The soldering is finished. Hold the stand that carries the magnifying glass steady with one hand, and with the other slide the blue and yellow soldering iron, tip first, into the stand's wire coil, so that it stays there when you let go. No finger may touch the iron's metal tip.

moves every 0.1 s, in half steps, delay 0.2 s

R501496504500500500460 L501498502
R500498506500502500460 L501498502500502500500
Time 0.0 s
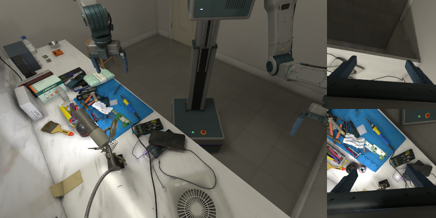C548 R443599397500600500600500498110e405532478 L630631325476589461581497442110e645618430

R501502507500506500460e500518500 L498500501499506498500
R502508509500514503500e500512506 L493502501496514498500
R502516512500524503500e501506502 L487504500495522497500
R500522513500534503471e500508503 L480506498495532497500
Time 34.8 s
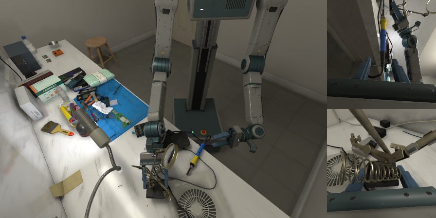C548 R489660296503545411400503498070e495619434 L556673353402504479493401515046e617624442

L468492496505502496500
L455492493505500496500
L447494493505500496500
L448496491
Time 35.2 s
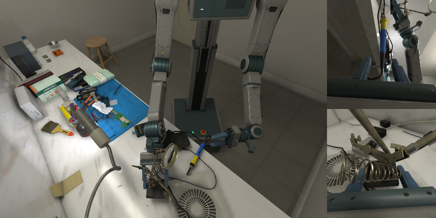C548 R489660296503545411400503498070e495619434 L553673352402505480492401514046e616624441

L455498493
L468498496
L479498500
L487496500
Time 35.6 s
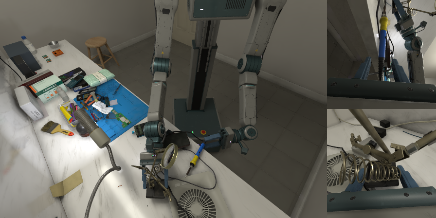C548 R489660296503545411400503498070e495619434 L545673350402507480491401512046e611622438

L493496501
hold
hold
hold
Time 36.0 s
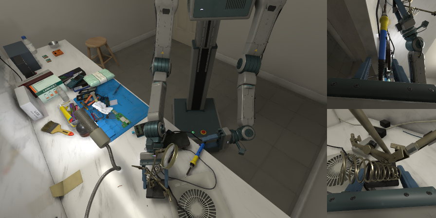C548 R489660296503545411400503498070e495619434 L542673350402507480490401512046e610621437

L503496503500500500460
L503496503500500500460
L503496503500500500460
hold
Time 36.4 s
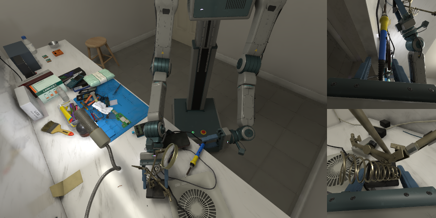C548 R489660296503545411400503498070e495619434 L542673350402507480490401512046e610621437

L501496502500500500460
L501496502500500500477
hold
hold
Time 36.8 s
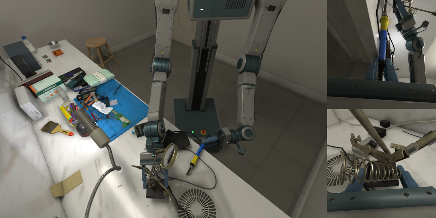C548 R489660296503545411400503498070e495619434 L542673350402507480490401512015e610621437

hold
hold
L503486503
L501472502
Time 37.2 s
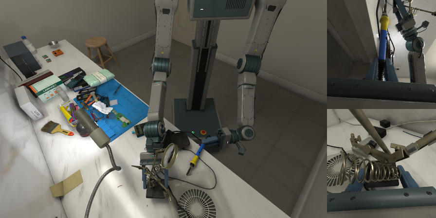C548 R489660296503545411400503498070e495619434 L542673350402507480490401512015e610621437

L500448497501500502500
L501422489504500502500
L502400475514502504500
L503386461521502506500
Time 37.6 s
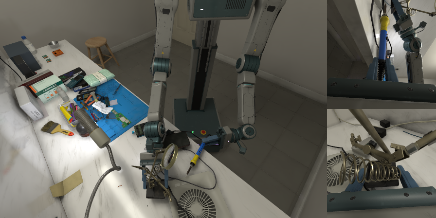C548 R489660296503545411400503498070e495619434 L542669349402508480490401511015e609622439

L501380452531504508500
R501494502 L499382449539504509500
L497388450543504511500
L495396457546504511500
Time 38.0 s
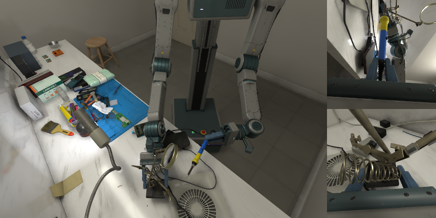C548 R489660296503545411400503498070e495619434 L542652343402507482493400499015e608622440

L495404463546504511500
L493410467546506511500
L491418471546506511500
L488422473547506513500
